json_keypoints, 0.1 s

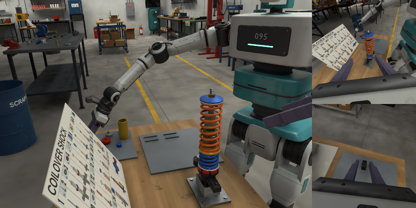R 677 -510 781, 56 -16 -81, -29 -96 -1, 41. L 450 256 1110, 8 -82 -57, -99 -10 0, 88. Base. Camera 983 513 1357, -54 -76 -37, -81 59 -4
{"right": {"points": [609.4, -490.2, 878.2, 685.9, -480.8, 781.3, 668.4, -539.1, 781.0]}, "left": {"points": [440.3, 353.9, 1178.3, 396.9, 250.3, 1109.8, 504.0, 261.3, 1109.9]}, "base": [0.0, 0.0, 0.000]}

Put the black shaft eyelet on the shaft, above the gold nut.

{"right": {"points": [611.1, -490.6, 875.4, 687.8, -481.9, 778.7, 670.1, -540.1, 778.4]}, "left": {"points": [440.1, 354.2, 1178.4, 396.7, 250.6, 1110.0, 503.7, 261.6, 1110.1]}, "base": [-0.3, -0.1, 0.000]}
